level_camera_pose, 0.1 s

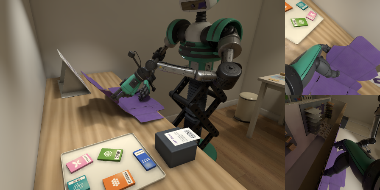R -36 460 1047, -81 39 -45, 48 -2 -88, 96, tips 16 -10 123, 20 106 124, 4 106 125, -13 107 122, -28 103 103. L -125 325 819, -61 51 61, 39 -47 79, 77, tips 15 -5 125, 22 -100 123, 6 -93 126, -10 -40 65, -21 -39 59. Base. Camera 475, 0 39 92, 100 -1 0
R491615512419539455548498412096t500500500i500500500m500500500r500500500l500500500 L469581455439551561539453579077t500500500i500500500m500500500r500500500l500500500 B500500500

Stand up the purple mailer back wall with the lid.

R491617512419540456548500412096t505502500i511500500m499500501l500501500 L476578459443558558547465581067i501511503m501509500l501500499
